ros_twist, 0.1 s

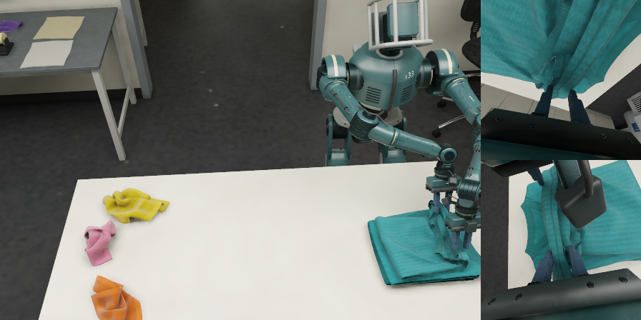R 536 123 914, 48 0 -88, 12 -99 7, 30. L 697 133 914, 39 -1 -92, -13 99 -6, 30. Base. Camera 1586 -586 2281, -70 0 -71, 3 100 -4

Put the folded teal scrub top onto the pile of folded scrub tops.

right_twist: {linear: {x: -0.005, y: -0.065, z: 0.040}, angular: {x: 0.00, y: -0.05, z: -0.04}}
right_gripper: {position: 0.026}
left_twist: {linear: {x: -0.003, y: -0.065, z: 0.043}, angular: {x: 0.00, y: -0.06, z: 0.00}}
left_gripper: {position: 0.025}
cmd_vel: {linear: {x: 0.000, y: 0.000}, angular: {z: 0.00}}
